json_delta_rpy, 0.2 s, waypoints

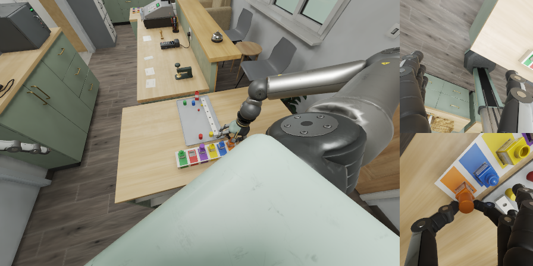R 284 -404 967, 7 3 -100, 88 47 8, 19, tips 0 -19 144, 23 78 145, 0 17 146, -23 78 145. L 491 268 1253, 0 0 -100, 0 -100 0, 126, tips 0 76 145, 23 -74 147, 0 -74 147, -23 -74 147. Base. Head -38 57. Camera 109 -44 1578, 43 -33 -84, -62 -79 0

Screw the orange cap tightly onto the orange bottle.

{"right": {"position": {"x": -0.8, "y": 0.7, "z": 0.0}, "rotation": {"roll": 0.0, "pitch": 0.1, "yaw": -9.0}, "grip": 0.03, "thumb": {"thumb_x": 0.0, "thumb_y": 16.4, "thumb_z": -6.7}, "index": {"index_x": 0.0, "index_y": -0.3, "index_z": 0.6}, "middle": {"middle_x": 0.0, "middle_y": -25.1, "middle_z": -11.2}, "ring": {"ring_x": 0.0, "ring_y": -0.3, "ring_z": 0.1}}, "left": {"position": {"x": -0.1, "y": 0.6, "z": 0.0}, "rotation": {"roll": -0.1, "pitch": -0.1, "yaw": 0.0}}, "base": {"forward": -0.2, "left": 0.2, "turn_left": 0.0}}
